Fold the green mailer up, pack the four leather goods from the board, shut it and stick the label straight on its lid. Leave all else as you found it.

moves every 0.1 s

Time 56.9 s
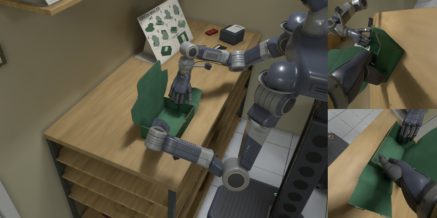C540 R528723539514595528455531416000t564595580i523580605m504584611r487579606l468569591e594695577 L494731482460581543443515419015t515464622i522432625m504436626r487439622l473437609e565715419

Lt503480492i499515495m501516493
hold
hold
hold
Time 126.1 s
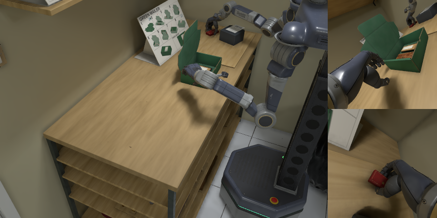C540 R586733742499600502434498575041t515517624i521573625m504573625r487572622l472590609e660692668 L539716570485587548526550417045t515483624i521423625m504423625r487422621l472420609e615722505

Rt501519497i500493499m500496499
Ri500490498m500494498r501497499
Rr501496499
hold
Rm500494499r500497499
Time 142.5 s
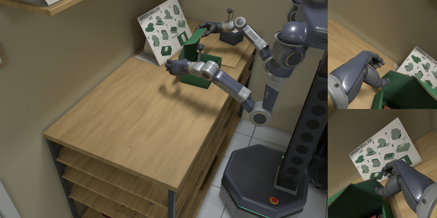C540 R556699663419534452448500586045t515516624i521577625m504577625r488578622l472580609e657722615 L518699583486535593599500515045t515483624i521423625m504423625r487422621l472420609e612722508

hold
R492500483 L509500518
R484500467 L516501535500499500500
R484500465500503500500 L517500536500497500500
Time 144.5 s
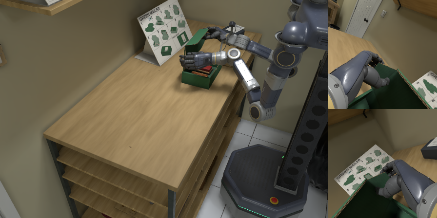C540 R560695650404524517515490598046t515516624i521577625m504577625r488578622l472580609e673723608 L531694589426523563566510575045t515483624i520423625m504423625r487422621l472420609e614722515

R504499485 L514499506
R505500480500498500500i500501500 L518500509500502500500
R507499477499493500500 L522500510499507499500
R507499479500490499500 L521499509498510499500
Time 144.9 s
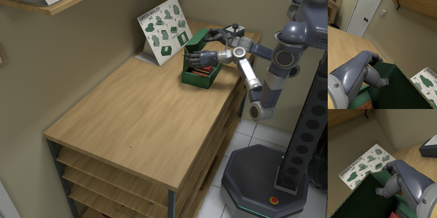C540 R562694642404524512510490599047t515516624i521578625m504578625r487579622l472580609e676723608 L539694593429525566569510571046t515483624i522422625m504422625r487421622l472420609e615723515

R504499482501488498500i500499500 L517499509498512500500i499501500
R501500484502487497500i500498500m500499500 L513500509497513500500m501501500
R500501486502486497500i500496500m500498500 L510501508497514500500i500504500
R501501496501486497500i500494500 L503500501497515499500i500505500m501502500
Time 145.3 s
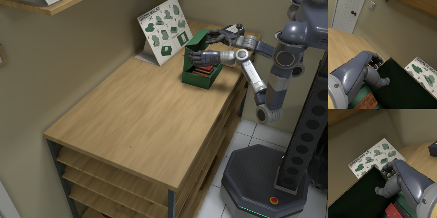C540 R562695636404528495491487599049t515516624i521582626m504578625r488578622l472580609e682722608 L544695597443528577582513556048t515484624i521419626m504422625r487422622l472420609e622723511

R503501506501486498500m500498500 L497500493498515499500i500506500m500501500
R504500512500486498500i500493499 L493499489499514499500i500506500
R504499514500486498500i500493499m500501500 L492499488499513499500i500506500
R504498515500486498500m500501500 L492498487499513499500
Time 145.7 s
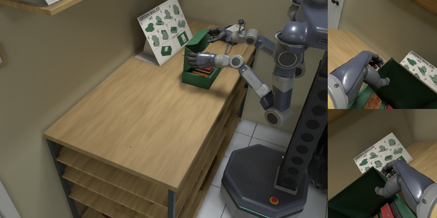C540 R564695641408531475470488595045t515516624i521576625m504577625r488578622l472580609e684722606 L541695592460531586592512538045t515484624i521424626m504423625r487422622l472420609e631723508

R504498515500487498500 L492498487499513499500i500503499
R504498514500487499500 L492498487499513499500
R504498513500486499500i500501500 L492498487499514500500i500500499
R503498514500485499500i500503500 L490498487499515499500i500498500
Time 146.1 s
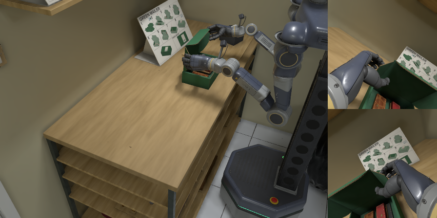C540 R566694647416533457452489587045t515516624i521574625m504577625r488578622l472580609e676723605 L538694587479532592598512519044t515484624i521426625m504423625r487422622l472420609e632722509

R502498517500483498500 L488498487498517498500i500497501
R501498520500480497500 L486498487497519498500i500497501
R499497522501478496500 L484497487497522498500
R494497522501476495500 L480496490497525498500e442495501
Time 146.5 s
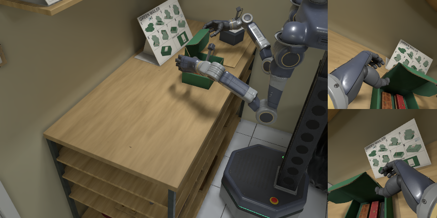C540 R566694655434536434428491568046t515516624i521576625m504577625r488578622l472580609e653721610 L532694582508536593599508488045t515484624i521423626m504423625r487422622l472420609e619723513

R489496520501475494500 L477496495496526498500
R482496513501475494500 L478496504495525497500
R481497506500478494500 L483496511496521497500
R490498501500488496500 L493497508498512498500
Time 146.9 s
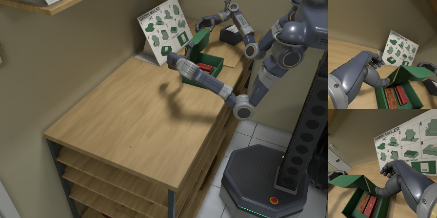C540 R559693659463540416408498540046t515516624i521576625m504577625r488578622l472580609e632710628 L524693584540541582590503456045t515483624i521423626m504423625r487422622l472420609e592716513

L500498502
hold
hold
hold
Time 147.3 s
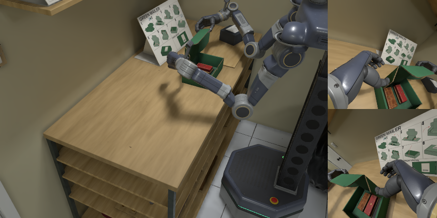C540 R560692659463541416408498539046t515516624i521576625m504577625r488578622l472580609e631709630 L524692583541541582589503455045t515484624i521423626m504423625r487422622l472420609e590715513

R499500500500500500500
R499500499 L500501501
hold
hold
hold
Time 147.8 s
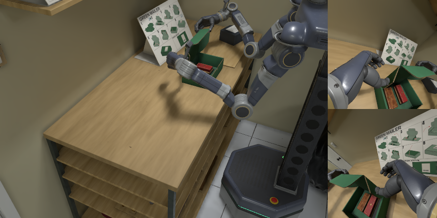C540 R559693659463541416408498539046t515516624i521576625m504577625r488578622l472580609e631709630 L524693584540541582589502455045t515484624i521423626m504423625r487422622l472420609e590715513

hold
R500500490500494497500 L502500504499504499500
R499501479500489495500 L504500509498508499500
R499502473501486496500 L506500511497510498500
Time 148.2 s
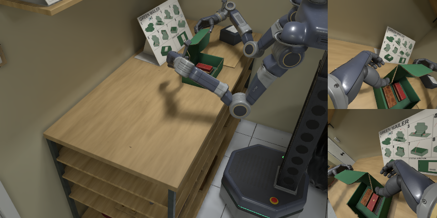C540 R559693653474542413404502529046t515516624i521576625m504577625r488578622l472580609e629708630 L525693586547542578585500448045t515483624i521423626m504423625r487422622l472420609e588714513

R501503472501485498500 L507500512497511498500
R501504473502485500500 L514501514498512499500
R502506475503486502500 L521503515499514500500
R508507481505489507500 L523505515499515502500
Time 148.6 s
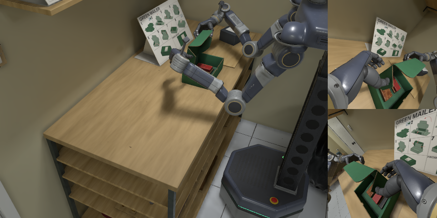C540 R560695643492545411401501510046t515516624i521576625m504577625r488578622l472580609e628707629 L531694591560543567575497434046t515484624i521423626m504423625r487422622l472420609e583711515

R513509487507493512500 L521506514499514504500
R514510490508495514500t500500501i500501501 L519507507502510508500
R514511491509496514500t500501501 L518508499505507513500t500499500
R513511492509497514500 L517510494506505515500
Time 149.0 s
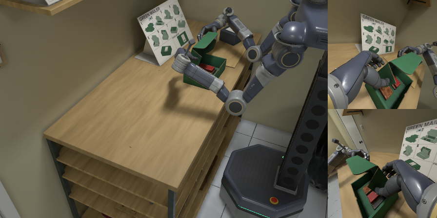C540 R566701639489555417402479499048t515515625i521579626m504577625r488578622l472580609e634712625 L540698594564550558562510422046t515484624i521423626m504423625r487422622l472420609e584712516

R512511492508498515500i499498500 L515510494506503515500
R511513493508499516500t500502500i499497500 L513511495506502515500
R510514495508499516500i500496499 L512512495506502516500
R510513495508500516500t500503499 L512512495507501516500t501498500
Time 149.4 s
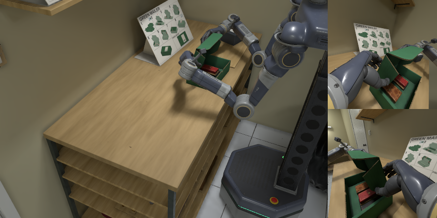C540 R570706637476561425410457494047t515515625i521578625m504577625r488578622l472580609e641717620 L545703591553559561555532422047t515484624i521422626m504423625r487422622l472420609e593717514

R510513495508500517500i500496499 L511512495508500516500
R509513495507500516500i500496500 L511513495508500517500
R508512495506500514500 L510513496508500517500i500502500
R505508497504500508500 L509513497508500515500
